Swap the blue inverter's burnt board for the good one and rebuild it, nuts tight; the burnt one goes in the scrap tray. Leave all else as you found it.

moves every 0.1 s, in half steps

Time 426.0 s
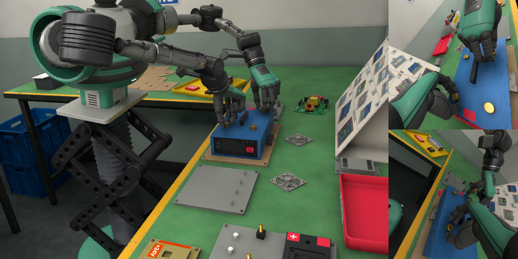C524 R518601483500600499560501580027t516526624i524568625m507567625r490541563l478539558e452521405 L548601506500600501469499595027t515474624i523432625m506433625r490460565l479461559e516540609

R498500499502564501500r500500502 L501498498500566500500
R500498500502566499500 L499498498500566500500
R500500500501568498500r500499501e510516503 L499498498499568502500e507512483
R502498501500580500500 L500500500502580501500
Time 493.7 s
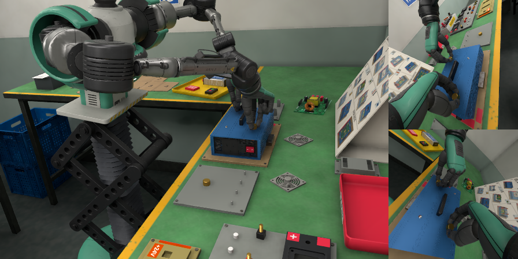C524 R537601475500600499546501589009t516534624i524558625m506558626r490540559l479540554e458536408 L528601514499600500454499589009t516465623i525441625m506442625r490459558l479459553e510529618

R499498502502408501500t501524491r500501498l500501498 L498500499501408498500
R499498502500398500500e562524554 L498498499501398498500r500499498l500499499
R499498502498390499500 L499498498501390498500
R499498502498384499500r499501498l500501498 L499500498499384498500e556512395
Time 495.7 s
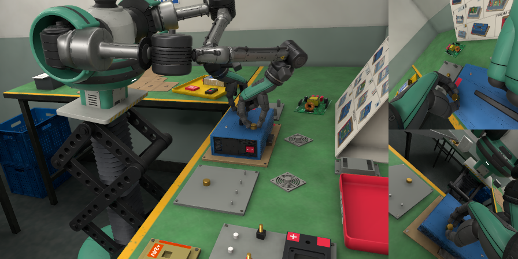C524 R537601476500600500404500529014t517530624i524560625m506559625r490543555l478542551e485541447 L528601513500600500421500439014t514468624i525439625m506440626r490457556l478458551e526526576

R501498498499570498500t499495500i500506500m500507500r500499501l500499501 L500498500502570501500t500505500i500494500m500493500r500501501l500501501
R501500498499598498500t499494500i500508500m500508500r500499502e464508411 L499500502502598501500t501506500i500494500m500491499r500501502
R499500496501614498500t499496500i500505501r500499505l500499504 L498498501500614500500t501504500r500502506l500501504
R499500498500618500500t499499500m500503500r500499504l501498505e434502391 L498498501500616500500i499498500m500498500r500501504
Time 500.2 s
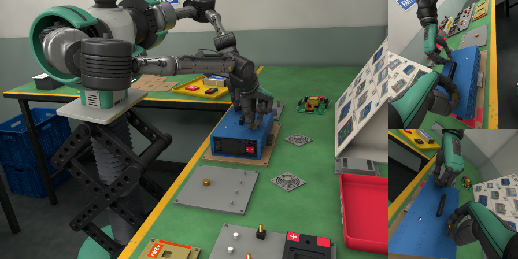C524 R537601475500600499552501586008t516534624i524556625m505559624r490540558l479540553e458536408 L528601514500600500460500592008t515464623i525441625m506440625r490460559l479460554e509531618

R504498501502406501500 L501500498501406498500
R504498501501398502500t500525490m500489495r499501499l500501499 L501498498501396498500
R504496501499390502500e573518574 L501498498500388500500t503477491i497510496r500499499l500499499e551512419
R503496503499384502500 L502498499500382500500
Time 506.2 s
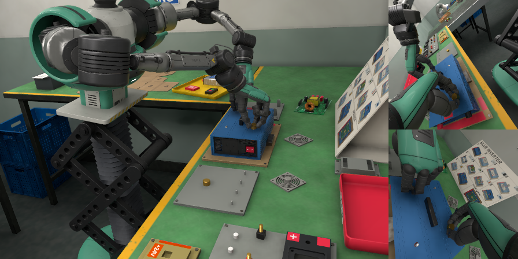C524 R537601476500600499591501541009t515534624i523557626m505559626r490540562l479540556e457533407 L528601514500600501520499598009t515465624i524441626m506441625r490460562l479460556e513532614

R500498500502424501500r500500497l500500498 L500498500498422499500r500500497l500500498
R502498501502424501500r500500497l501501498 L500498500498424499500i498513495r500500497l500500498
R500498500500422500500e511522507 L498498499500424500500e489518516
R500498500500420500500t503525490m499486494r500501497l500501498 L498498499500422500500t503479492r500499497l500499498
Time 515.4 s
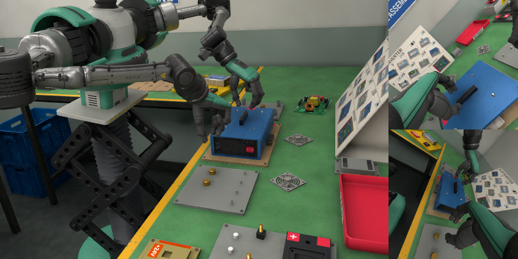C524 R505594447500600500565500576031t515524625i523570625m507570625r490540566l479539559e415534394 L532593494500600501413500549030t515476624i524431625m507430625r490460566l479461559e523527593

L484526460500470500500
L494538486498476499500e508514455
L498540499498486499500
L499530502
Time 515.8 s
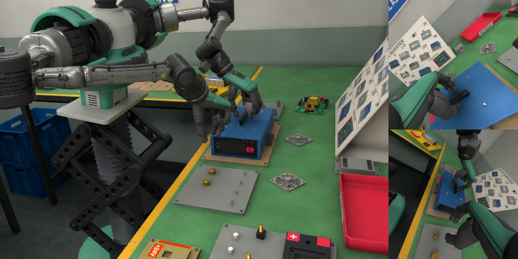C524 R505594447500600500565500576031t515524625i523570625m507570625r490540566l479539559e415534394 L531600491500600500407500536030t515476624i524431625m507430625r490460566l479461559e525530582

L499518502
hold
hold
Li500499500m500501500
Lt500495500i500504500m500505500
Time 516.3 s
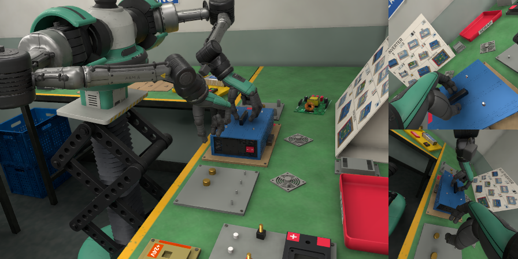C524 R505594447500600500565500576031t515524625i523570625m507570625r490540566l479539559e415534394 L531601491500600500407500536030t515475624i524431625m507431625r490460566l479461559e525531582

hold
L500500500m500505500
Lt500496500i500504500m500505500
Lm500505500
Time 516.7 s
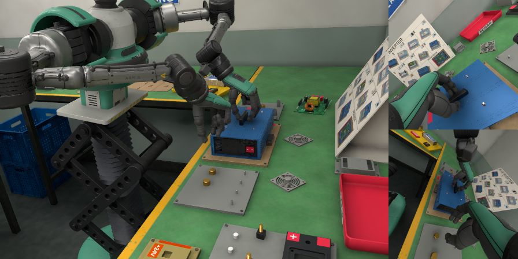C524 R505594447500600500565500576031t515524625i523570625m507570625r490540566l479539559e415534394 L531602491500600500407500536017t515469624i524436625m507438625r490460566l479461559e525531582

Lt500496500i500504500m500505500
Lt500496500i500504500m500505500
Lt500496500i500504500m500505500
Lt500501500i500504500m500506500
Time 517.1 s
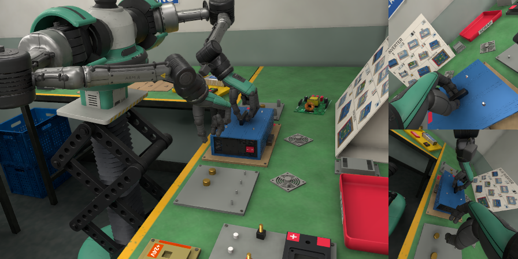C524 R505594447500600500565500576031t515524625i523570625m507570625r490540566l479539559e415534394 L531602491500600500407500536010t515466625i524441625m507443626r490460566l479461559e525531582

Lt500501500i500504500m500500499
Li500504500
hold
Lt501489497i499504498m499507498r500500499
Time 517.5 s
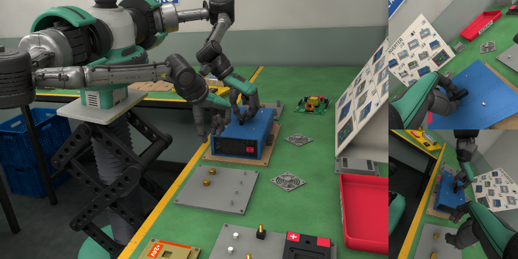C524 R505594447500600500565500576031t515524625i523570625m507570625r490540566l479539559e415534394 L531601491500600500407500536010t515468625i524443626m507442625r490460566l479461559e526531582

Lt502480493i498508496m499512496r500500497l501499498
Lt503474490i497512495m499514494
Lt503476490r500500497l501500497
Lr500500497l500500498
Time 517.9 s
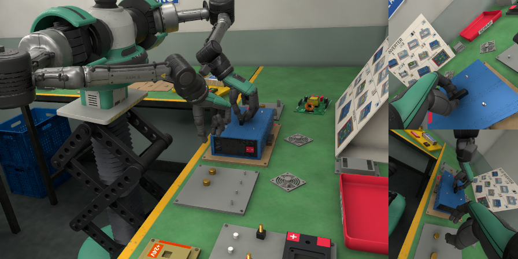C524 R505594447500600500565500576031t515524625i523570625m507570625r490540566l479539559e415534394 L531602491500600500407500536006t515465624i523444625m507444625r490460562l479461556e525531582

Lm498513493l500500498
Lr500500497l500500498
hold
Lm500514493r500499497l500499498
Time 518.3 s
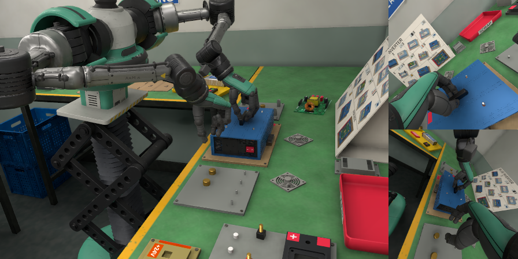C524 R505594447500600500565500576031t515524625i523570625m507570625r490540566l479539559e415534394 L531602491500600500407500536006t515465624i523444625m505444625r490460559l479461554e525531582

Ll502501500
hold
Lr500500499
Lm498512494
hold
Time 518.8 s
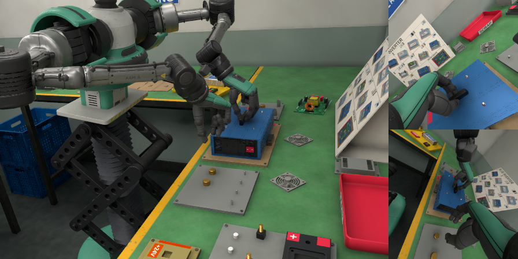C524 R505594447500600500565500576031t515524625i523570625m507570625r490540566l479539559e415534394 L531602491500600500407500536006t515465624i523444625m506444625r490459558l480461554e525531582

hold
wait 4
L499482502
L499464502
L503444511500506500500
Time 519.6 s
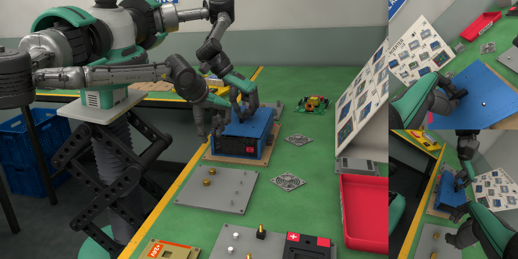C524 R505594447500600500565500576031t515524625i523570625m507570625r490540566l479539559e415534394 L531599491500600500407500536006t514465624i523444625m505444626r490459558l480462554e525530582

L506438522500514500500
L510452538500526500500
L514476549500536500500e474488586
L518494557502540501500e468496593
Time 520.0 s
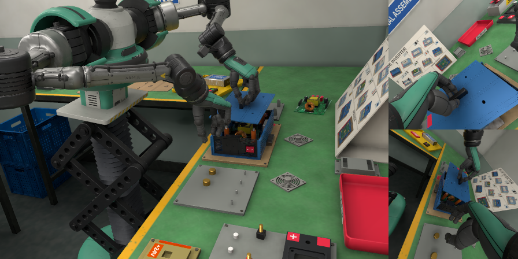C524 R505594447500600500565500576031t515524625i523570625m507570625r490540566l479539559e415534394 L533590498500600500414500551006t515465624i523443625m505445625r490459558l480462554e522527595

L520498557500540500500e463502589
L518498557500540500500e459504582
L518498557499540502500
L518494557500540500500
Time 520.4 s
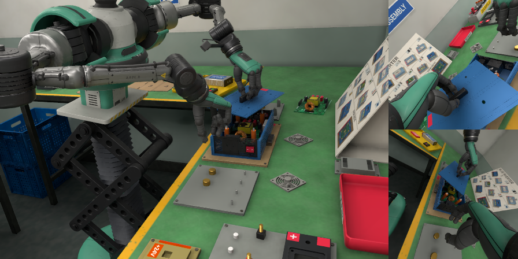C524 R505593447501600500565500576031t515524625i523570625m507570625r490540566l479539559e415533394 L536590509500600500431500573006t515465624i523443625m505445625r490459558l480462554e514527612

L517500559502540501500
L518498557502542501500
L518498557500542500500
L520498557500540500500
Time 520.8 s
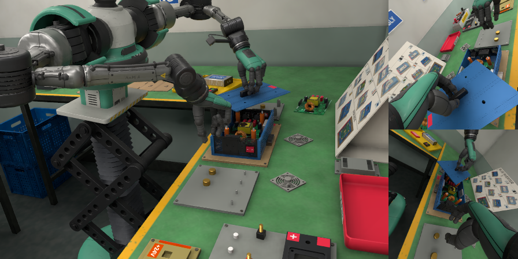C524 R505594447500600500565500576031t515524625i523570625m507570625r490540566l479539559e415534394 L540590520500600500454500589006t515465624i523443625m505445625r490459558l480462554e505529623

L518496557500540500500
L518496557500542500500
L518498557502542501500
L518500557502542501500
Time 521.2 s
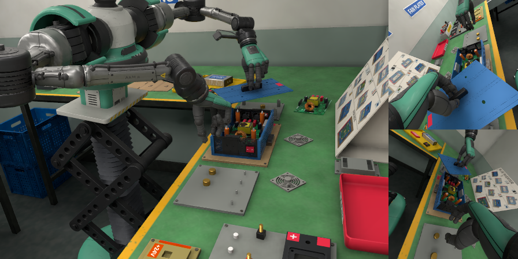C524 R505594447500600500565500576031t515524625i523570625m507570625r490540566l479539559e415534394 L544590532500600500481500598006t515465624i523443625m505445625r490459558l480462554e499531628

L518498557500540500500
L516498556500540500500
L516498556502542501500
L516498554502542501500
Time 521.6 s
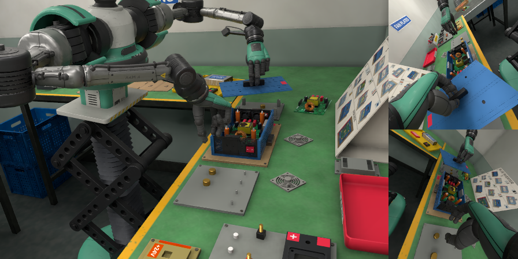C524 R505594447500600500565500576031t515524625i523570625m507570625r490540566l479539559e415534394 L547590543500600500509500600006t515465624i523443625m505445625r490459558l480462554e498532630

L516504554500540500500
L515526550500536500500
L512550541502530501500
L506572522502518501500e516508488
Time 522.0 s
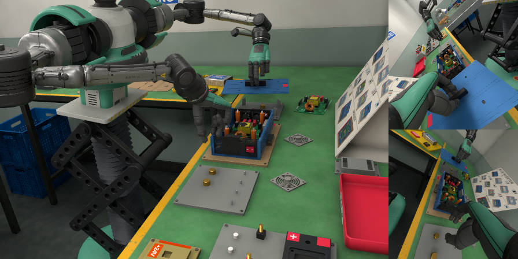C524 R505594447500600500565500576031t515524625i523570625m507570625r490540566l479539559e415534394 L550595553500600499533501594006t515465624i523443625m505445625r490459558l480462554e499534628

L502580509e513510489
L501566502e511510491
L500542500
L498518499
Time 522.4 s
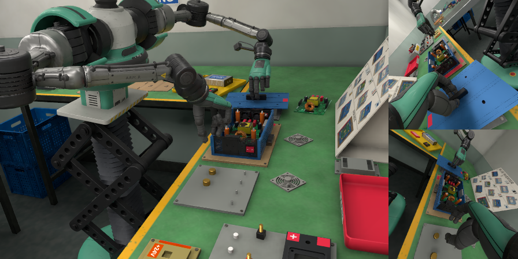C524 R505594447500600500565500576031t515524625i523570625m507570625r490540566l479539559e415534394 L551608554499600500536500593006t515465624i523443625m505445625r490459558l480462554e502536626

hold
hold
hold
R506500516t500503500i500497500m500498500 L500500500t502482494i499509497m500509496l500500501
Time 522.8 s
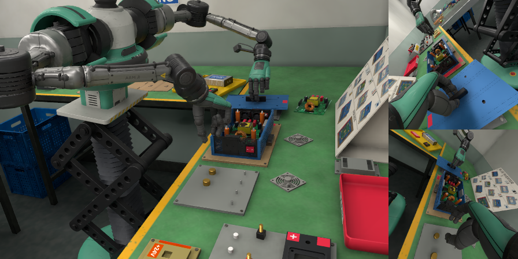C524 R505594447500600500565500576031t515524625i523570625m507570625r490540566l479539559e415534394 L551609554500600500536500593006t515465624i523443625m505445625r490459558l480462554e502536626

R513500537500498500500t501507499i500497499m499497499r500500499 L500496500t501494498i500503499m500503499l499500500
R524500565500496500500t500502500i500498500m500498500r499500500 L500482500t500501500i500499500m500499500l501500500
R532498588500494500500r499500500 L501462498t500501500l501500500
R538498604500492500500r500500501 L500434494500502500500t500501500i499498500m500498500
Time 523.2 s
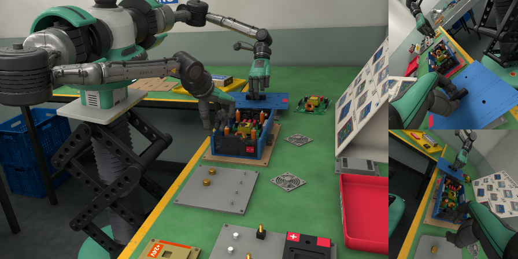C524 R509594459500600500563500578025t515527624i523567625m507567625r490540566l479539559e425534395 L551606554500600500536500593010t515467624i523442626m505443626r490459558l480462554e501535627

R539500608500492500500r501500500 L498420483500508500500t500501500i500498500m500498500
R538510604501492498500 L498436454500520500500t500506500i500493500m500492500r500500502l500500502
R533522592501494498500 L496468424500532500500i501492500m501491500l500500503e552484448
R522540558 L495492405502538501500r500501505
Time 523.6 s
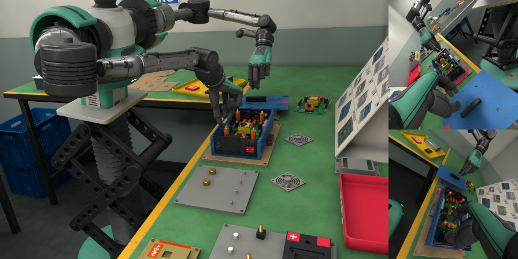C524 R516596480500600499559500581025t515527625i523567625m507567625r491540566l479539559e445534401 L550594546500600500547500588020t515472624i523436625m505436626r490459559l479462555e506533622

R509554521 L494498401502540501500l500500502
R500552500e507514504 L491500402500540500500r500500504l500500502
R499538498 L491498402498540499500r499499503
R500520500 L493500405500540500500r500500502l500500501
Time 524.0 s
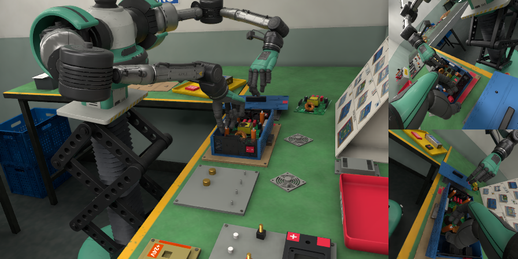C524 R517605483500600500559500581025t515527625i523567625m507567625r491540566l479539559e449537402 L549594526500600500570500572025t515473624i523433626m506433626r490460564l479462558e518532605

L494502407500538500500r500500502l500499501e540500397
L495512412500536500500e529504400
L494524422500532500500e521512406
L495542451500520500500l500500501e511522437
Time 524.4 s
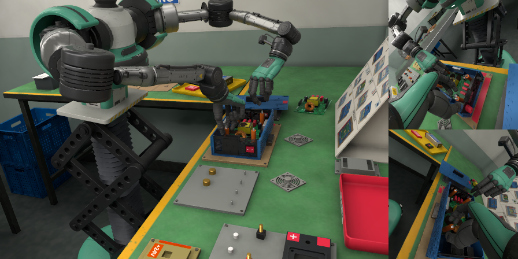C524 R518606483501600500559500581025t515527625i523567625m507567625r491540566l479539559e449537403 L548596508500600500586500552025t515473624i523433626m506433626r490460566l479461559e525533585

R498500499 L498554483e503524472
L502548501
L499538504
L500518500
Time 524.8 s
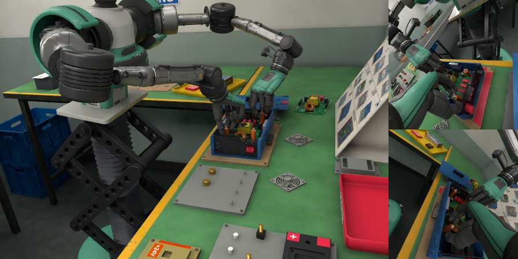C524 R517606483501600500559500581025t515527625i523567625m507567625r491540566l479539559e448537403 L548606506500600500587500549025t515473624i523433626m506433626r490460566l478461560e526538580

hold
hold
hold
hold
Rt500506500i500495500m500495500 Lt500496500i500506500m501506500
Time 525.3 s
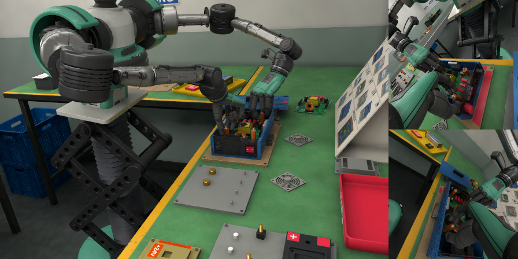C524 R517606483501600500559500581025t515527625i523567625m507567625r491540566l479539559e448537402 L548607506500600500587500549025t515473624i523433626m506433626r490460566l478461560e525538580

hold
Rt500506500i500495500m500494500 Lt500496500i500506499m500506499
Rt500505500i500494500m500494500 Lt500501500i500506499m500506499
Rt500505500i500495500m500494500 Li500505500m500506500
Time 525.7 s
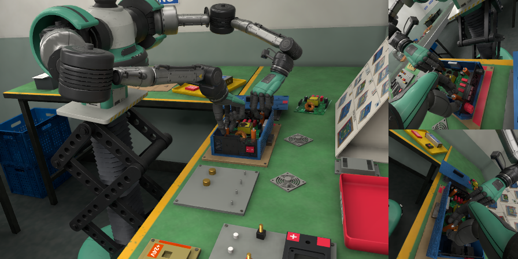C524 R517606482501600500559500581012t515534625i524561626m507560626r491540566l479539559e448537402 L548607506500600500587500549014t515469624i523441625m506441625r490460566l478461560e525538580

Rt500505500i500494500m500494500
Rt500500499i500494500m500499500 Li500504500
Rt500503499i500498499m499498499 Lt500499500i500501500
Rt501509497i499498498m499495497r500500499 Lt500494499i500502499m499503498r500500499l501500499
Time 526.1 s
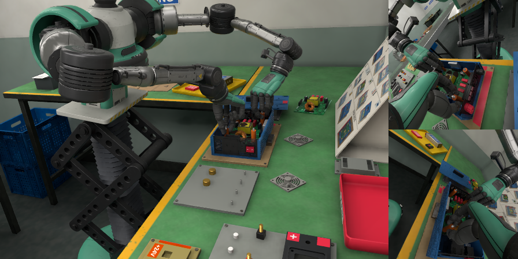C524 R517606483501600500559500581008t515534625i524556626m507558626r491540566l479539559e448537402 L548606506500600500587500549012t515471624i524444626m507444626r490460566l478461560e525538580

Rt501515496i499496498m499493497r500500497l500500498 Lt501489497i499504498m499505497r500500497l501500497
Rt501513496l501500497 Lt501486496i499506497m499507496
Rt501511497r500500497 Lt501491497i499505498m500506497r500500497l501500497
Ri499494498r500500497l501501497 Lt501492498m500506498r500500497l501500497
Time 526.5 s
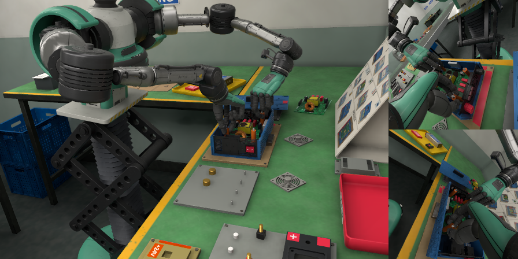C524 R517606483501600500559500581005t515537624i524557626m506557626r491540563l479539557e448537402 L548607506500600500587500549005t515466623i524445624m506446624r490460563l479461557e525538580

Lr500500497
Rr499500497l500500498 Lr500500497l500500498
Rr499500497l500500498 Lt501491498r500500497l500500498
hold
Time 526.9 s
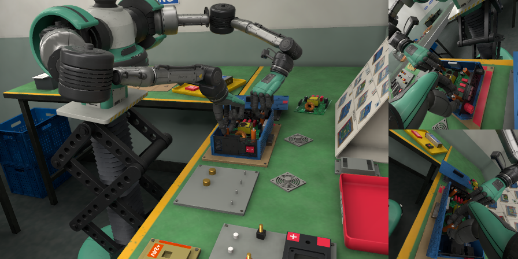C524 R517606482501600500559500581005t515536625i524556626m506557626r490540559l479539554e448537402 L548606506500600500587500549005t515466623i524445625m506446625r491460559l479461554e525538580

R500496500i498495498r500501498l500501498 L500498500t501490497i499506498m500507497r499499498l500499498
R500484500 L500484500t501489497i498507498
R500468500 L500468500r500499498
R499452502r500501499l500501499 L499452502m499508496r500499499l500499499
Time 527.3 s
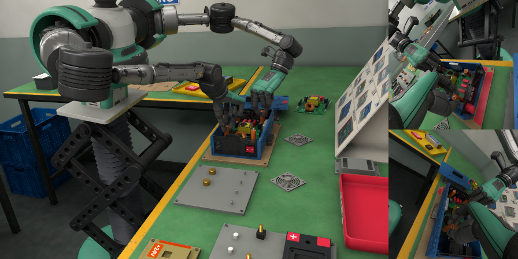C524 R517604482500600500559500581005t515536625i523556625m506557626r490541558l479540552e448536402 L548604506500600500587500549005t515466624i523445625m507446625r490459557l479460552e525537581

R499444502 L499446502
R499442502 L500440500e501472504
R499442496r500501499 L504442499t501488496r500499499l500499500e499470502
R494454467 L521454498500488500500
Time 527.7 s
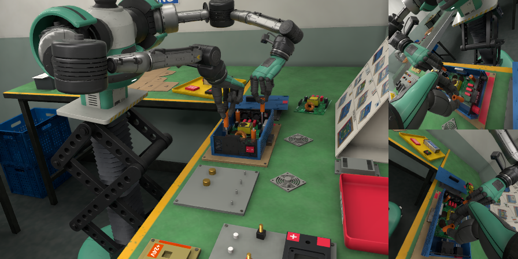C524 R517592482501600500559500581005t515536625i523556625m506557626r490542557l478541551e447533401 L548593506500600500587500549005t515466624i523446625m506446625r490458557l478459551e525532582

R491468435 L541468493500476500500
R486486407e430498475 L556484491500466500500
R483494394e425502478 L561494488500462500500
R483498388e426506482 L565500489500460500500
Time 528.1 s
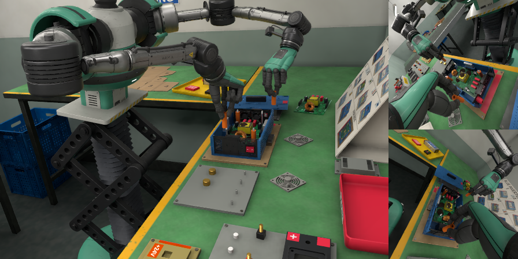C524 R515588466501600500559500581005t515536625i523556625m506557626r490542556l478541551e434532397 L558588504500600500575500566005t515466624i523446625m506446625r490458556l478458551e526531580

R483500386t501512496i499494498r499501499l500501500e433508488 L565502489501460498500
R483500386t500511497 L562506492501460498500
R483500386 L552516491499462498500
R483500388 L537538493499462498500
